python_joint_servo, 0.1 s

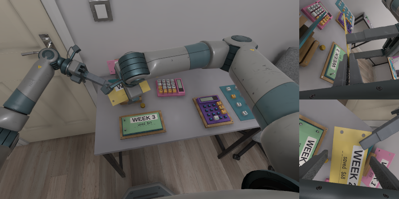R joints 78 20 -86 125 -131 92 -9, 561 23 180, 49 18 -85, 80 29 53, 112. L joints 48 30 -39 82 -65 91 -5, 579 76 188, -37 -84 -40, -50 -18 85, 3. Torso joints 721. Base. Head -10 53. Camera 130 -12 658, 60 -11 -80, -17 -98 0
right.servo_j([1.364, 0.355, -1.507, 2.175, -2.290, 1.598, -0.151])
right.gripper.move(0.112)
left.servo_j([0.839, 0.520, -0.687, 1.432, -1.132, 1.586, -0.094])
left.gripper.move(0.003)
torso.move(0.721)
base.move(0.000, 0.000, 0.000)
head.move(-0.176, 0.917)

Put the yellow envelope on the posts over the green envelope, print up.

right.servo_j([1.360, 0.353, -1.509, 2.169, -2.296, 1.594, -0.153])
left.servo_j([0.839, 0.521, -0.687, 1.433, -1.130, 1.584, -0.090])
left.gripper.move(0.000)
